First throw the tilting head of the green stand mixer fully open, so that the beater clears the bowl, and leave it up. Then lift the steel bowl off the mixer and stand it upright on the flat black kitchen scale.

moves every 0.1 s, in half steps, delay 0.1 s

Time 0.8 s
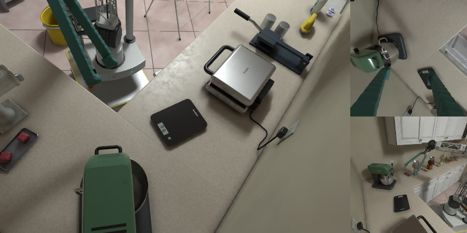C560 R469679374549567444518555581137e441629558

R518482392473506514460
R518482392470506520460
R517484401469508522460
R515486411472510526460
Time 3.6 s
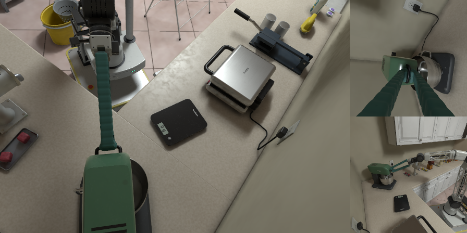C560 R479684317514545412492589545008e443630536

R503496485502502499500
R503484482
R504464476502502499500
R504448471500502500500
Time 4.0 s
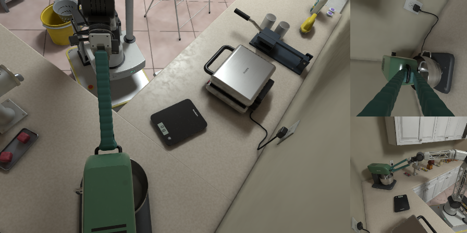C560 R479682316514548413492588547008e443630535

R505432462499502498500
R506422454496502498500
R507416442497502500500
R508410431497504500500
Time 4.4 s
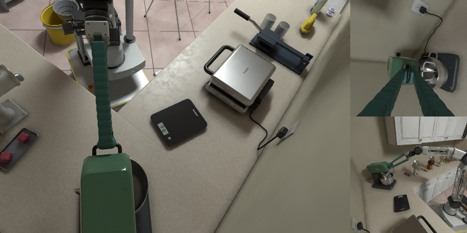C560 R479667312514551415491586551008e444631528

R510410420499504498500
R512416413497504500500
R512428410497502500500
R514438409497502500500
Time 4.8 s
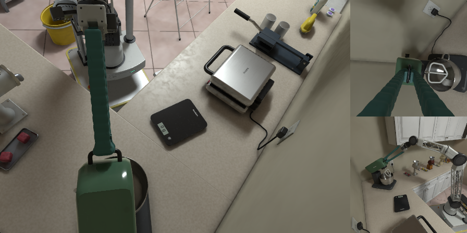C560 R481647299514555418492584554007e447635508

R512452413498504501500
R513464417
R512474426498502501500
R511484434498500501516
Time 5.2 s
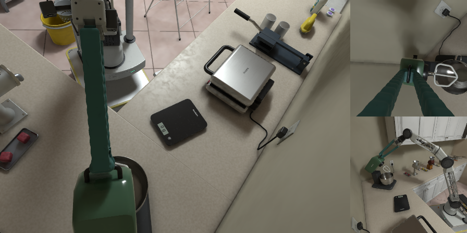C560 R483634286513556418492583555005e452645481

R508494447
R507504458498502501500
R506510472
hold
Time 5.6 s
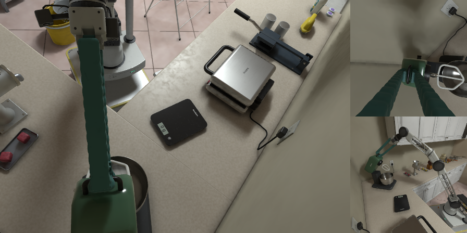C560 R485633277512557419491582556020e455655462

hold
hold
hold
hold
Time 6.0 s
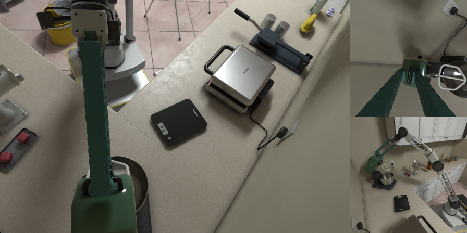C560 R485632277512556418491583555022e456656461

R500492516500500500512
R501484536
R506480552499496508500
R515492557498490517500
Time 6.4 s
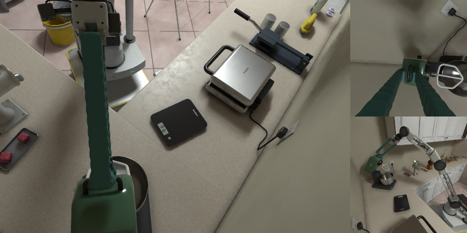C560 R485630282512556418491583555028e455653465

R526506561499486524500
R530516566498484530500
R542532561498482533500
R545542559498482533500
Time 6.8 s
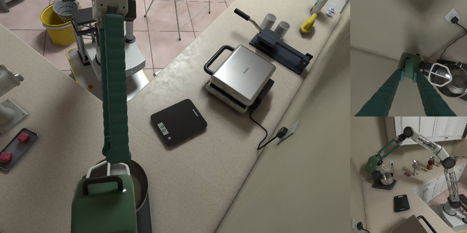C560 R490632294510556417469581551034e455643484

R551552554500482531500
R551562546501482533500
R549570538501482533500
R546574532502482532500
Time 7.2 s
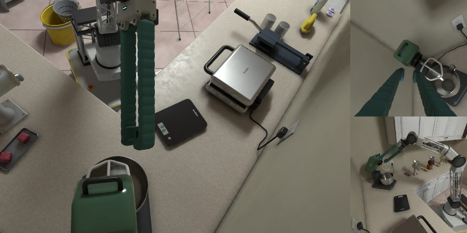C560 R502646306506555417442570542034e456636506

R545578523502482532500
R541582516502480532500
R533584506502480532500
R527582501502482532500
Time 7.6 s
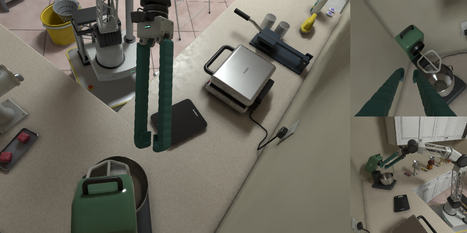C560 R510661310504556417424555533034e457635511

R521584494502482532500
R516580487502482532500
R508578481502482532500
R501576476502482532500
